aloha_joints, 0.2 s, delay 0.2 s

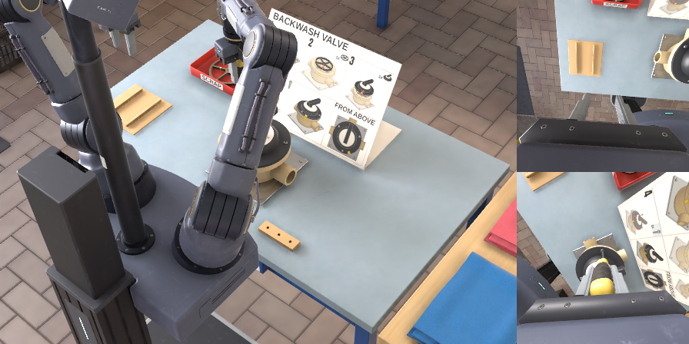R joints -29 50 19 73 -30 75 -16, 457 95 261, 0 0 -100, 95 -32 0, 29. L joints 3 -4 -15 108 -21 70 -12, 325 377 307, 0 0 -100, 0 -100 0, 46. Torso joints 566. Base. Camera -645 -980 1540, 50 47 -73, 65 -76 -5
[0.052, -0.077, -0.261, 1.893, -0.375, 1.228, -0.203, 0.42, -0.512, 0.878, 0.337, 1.280, -0.527, 1.316, -0.271, 0.26, 0.566, 0.000, 0.000, 0.000]

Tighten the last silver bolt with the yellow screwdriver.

[0.051, -0.077, -0.260, 1.893, -0.375, 1.229, -0.203, 0.42, -0.391, 0.923, 0.560, 1.278, -0.691, 1.379, -1.154, 0.00, 0.566, 0.000, 0.000, 0.001]
